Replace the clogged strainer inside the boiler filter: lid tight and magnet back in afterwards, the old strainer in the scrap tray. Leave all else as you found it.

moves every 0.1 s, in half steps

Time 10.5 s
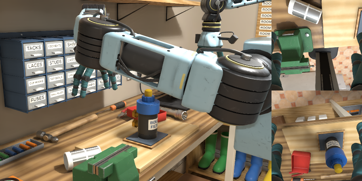C514 R561544499500600500435500424112t519434631i519566631m481566631r481434631e637478500 L469554475500600500565500576112t519566631i519434631m481434631r481566631e482513400

R501498498 L502498497
B503497502
B511488506
L500500500 B521476511
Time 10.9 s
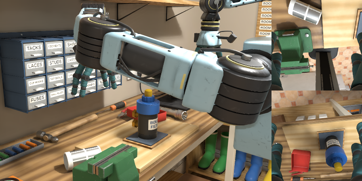C514 R560543502500600500436500423112t519434631i519566631m481566631r481434631e636478503 L468554476500600501564500577112t519566631i519434631m481434631r481566631e482512402

R501504508 L500504510 B530467515
B536461518
B538459519
B536461518
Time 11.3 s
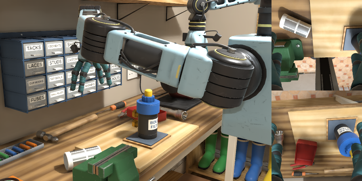C514 R553545525500600499440499420112t519434631i519566631m481566631r481434631e630478527 L463555495500600499560500580112t519566631i519434631m481434631r481566631e481513419

B530467516
B522476512
B512487506
hold
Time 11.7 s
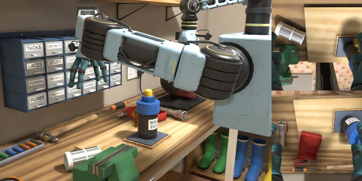C514 R549544535500600499442500418112t519434631i519566631m481566631r481434631e625477542 L460555503500600499558500582112t519566631i519434631m481434631r481566631e480512428

hold
hold
hold
hold
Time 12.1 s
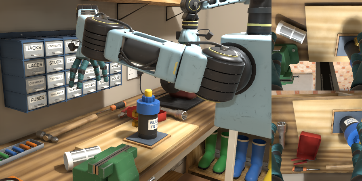C514 R549544534500600500442500418112t519434631i519566631m481566631r481434631e625478542 L460554501500600500558500582112t519566631i519434631m481434631r481566631e480512429

hold
hold
hold
hold
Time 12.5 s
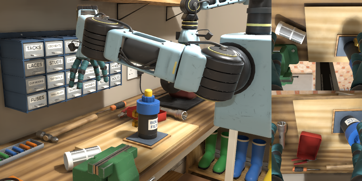C514 R549544535500600500442500418112t519434631i519566631m481566631r481434631e625478543 L460554502500600500558500582112t519566631i519434631m481434631r481566631e480513429

hold
R500500500
hold
hold
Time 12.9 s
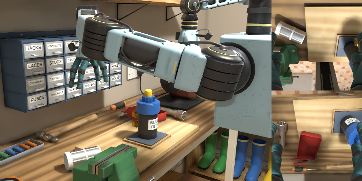C514 R549544535500600500442500418112t519434631i519566631m481566631r481434631e625478543 L460555502500600500558500582112t519566631i519434631m481434631r481566631e480513429

L498506484503490494500t500493500i500507500m500507500r500493500
L494516469505476489500t500488500i500512500m500512500r500488500
L485532447511456477500t500488500i500512500m500512500r500488500
L477546426512440467500t500490500i500511500m500511500r500489500
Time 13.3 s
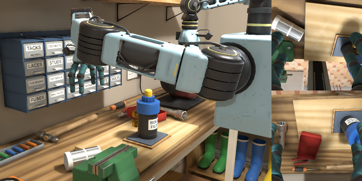C514 R550544535500600500442500418112t519434631i519566631m481566631r481434631e625478543 L458558497507600504544493589093t519554631i519445631m481445631r481555631e478515424

L472556410512426456500t500494501i500510502m500510502r500490502
L469564399507420449500t500497500i500503500m500503500r500497500
L469568396503416445500t500492501i500511501m500511501r500489501
L469570396499416441500t500484500i500524499m500524499r500476499
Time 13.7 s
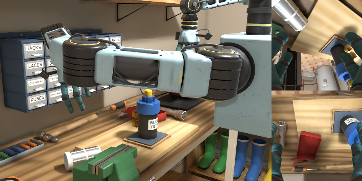C514 R549544534500600500442500418112t519434631i519566631m481566631r481434631e625478543 L454568482530594517498483599076t519547632i519454632m481454632r481546632e473523407

L472576399493422441500t500498500i500503500m500503500r500497500
L475586407489430442500t500506499i500492499m500492499r500508499
L484598427490444452500
L492604451492460465500
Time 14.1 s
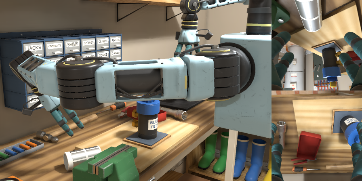C514 R549544534500600500442500418112t519434631i519566631m481566631r481434631e625478543 L450582468549582527458495590079t519549631i519453632m481453632r481547632e473532396

L499590472495478479500i500496499m500496499r500504499
L504570487
L504542496
hold
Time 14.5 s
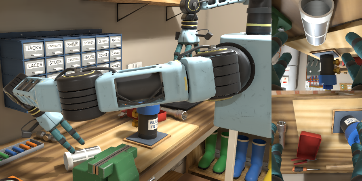C514 R549544534500600500442500418112t519434631i519566631m481566631r481434631e625478543 L450593466553579529452500588083t519549631i519450631m481450631r481550631e474538395

hold
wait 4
L504496498
hold
hold
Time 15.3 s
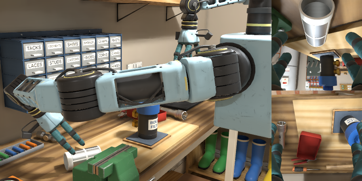C514 R549544534500600500442500418112t519434631i519566631m481566631r481434631e625478543 L450594466553580529452500588083t519549631i519450631m481450631r481550631e474538395

hold
hold
L506514500
L509534503
L513560504
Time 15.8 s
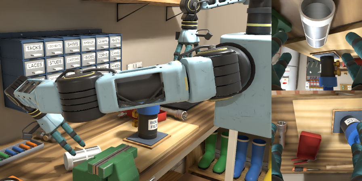C514 R549544534500600500442500418112t519434631i519566631m481566631r481434631e625478543 L450595466553580529452500588083t519549631i519450631m481450631r481550631e474539395

L514578505499500501500
L513576504
L511562503
L507538501
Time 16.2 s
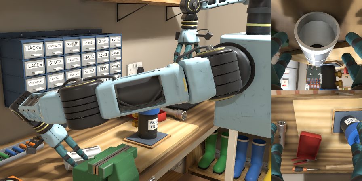C514 R549544534500600500442500418112t519434631i519566631m481566631r481434631e625478543 L452606467553580529452500588083t519549631i519450631m481450631r481550631e475544397

L504518498
hold
hold
hold
Lt500496500i500505500m500505500r500495500
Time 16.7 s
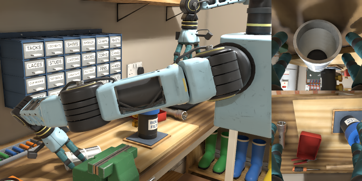C514 R549544534500600500442500418112t519434631i519566631m481566631r481434631e625478543 L453610467552580529452500588083t519549631i519450631m481450631r481550631e475545398

hold
Lt500495500r500495500
Lt500495500i500505500m500505500r500495500
Lt500495500i500505500m500505500r500495500
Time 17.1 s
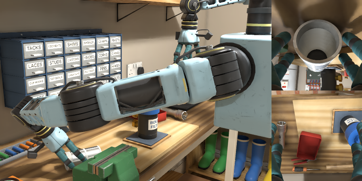C514 R549544534500600500442500418112t519434631i519566631m481566631r481434631e625478543 L453610467552580529452500588071t519543631i519456631m481456631r481544631e475545398

Lt500495500i500505500m500505500r500495500
Lt500495500i500505500m500505500r500495500
Lt500495500i500505500m500505500r500495500
Lt500495500i500505500m500505500r500495500
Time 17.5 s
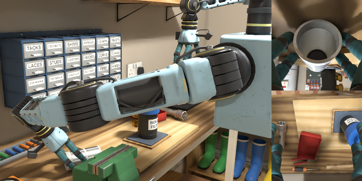C514 R549544534500600500442500418112t519434631i519566631m481566631r481434631e625478543 L453610467552580529452500588061t519538631i519461631m481461631r481539631e475545398

Lt500495500i500505500m500505500r500495500
Lt500495500i500505500m500505500r500495500
Lt500495500i500505500m500505500r500495500
Lt500495500i500505500m500505500r500495500
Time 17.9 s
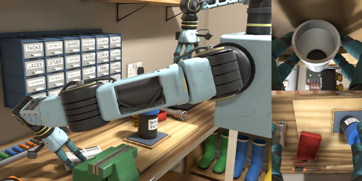C514 R549544534500600500442500418112t519434631i519566631m481566631r481434631e625478543 L453610467552580529452500588049t519532631i519467631m481466631r481533631e475545398

Lt500495500i500505500m500505500r500495500
Lt500497499
Lt500492498i500513497m500513497r500487497
Lt500486496i500522494m500522494r500479494
Lt500485496i500525493m500525493r500476493
Li500523494
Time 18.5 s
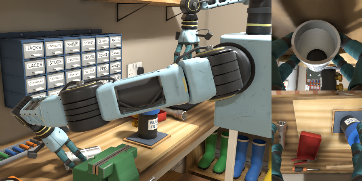C514 R549544534500600500442500418112t519434631i519566631m481566631r481434631e625478543 L453610467553580529452500588044t519529631i519469631m481468631r481531631e475545398

hold
hold
L501478499
L503456500e494474492
L504428504503502508500
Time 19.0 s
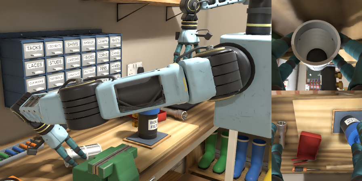C514 R549544534500600500442500418112t519434631i519566631m481566631r481434631e625478543 L453607467552580529452500588044t519529630i519469631m481468631r481531631e475543397

L510412510506506517500
L522414524514514535500
L532428536518522553500
L541448547520530569500
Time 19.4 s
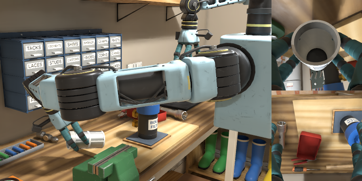C514 R549544534500600500442500418112t519434631i519566631m481566631r481434631e625478543 L455594471537588531461484591044t519529630i519469631m481468631r481531631e474536390

L547462553522536579500
L549470555519538584500
L552474558515540586500
L551476560511540587500
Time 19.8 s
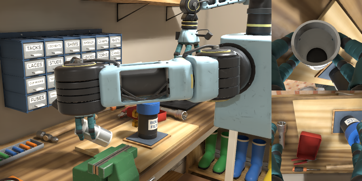C514 R549544534500600500442500418112t519434631i519566631m481566631r481434631e625478543 L462589480500593536493464593044t519529630i519469631m481469631r481531631e475532385

L551478560506540589500
L551478560501538589500
L551478560497538591500
L550478561491534591500
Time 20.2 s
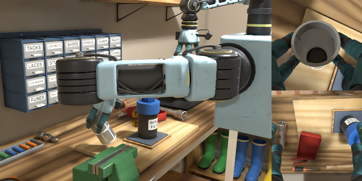C514 R549544534500600500442500418112t519434631i519566631m481566631r481434631e625478542 L469586490463584540531471590043t519529630i519469631m481469631r481531631e473530392

L548482560489532589500
L544490553488526580500
L535504542489520567500e507500603
L523522528490512546500
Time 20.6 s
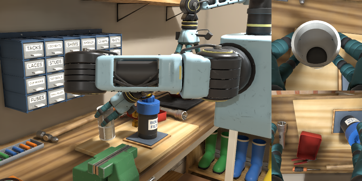C514 R549544535500600500442500418112t519434631i519566631m481566631r481434631e625478542 L475585498437565543552495585043t519529630i519469631m481469631r481530631e473530409

L513536512494506527500
L507530504
hold
hold
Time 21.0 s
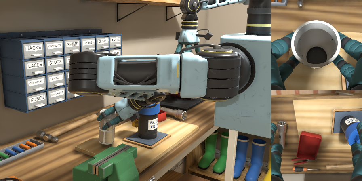C514 R549544535500600500442500418112t519434631i519566631m481566631r481434631e625478543 L476589500432560542554501584043t519529630i519469631m481469631r481530631e474532415

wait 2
L500500497
hold
L498500496
L498500496
hold
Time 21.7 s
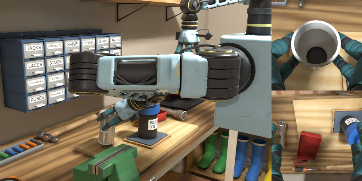C514 R549544535500600500442500418112t519434631i519566631m481566631r481434631e625478543 L476589499433560542553500585043t519529630i519469631m481469631r481530631e474532415

hold
hold
L501500499500500497500
L501502499497500494500
L501504499497500492500
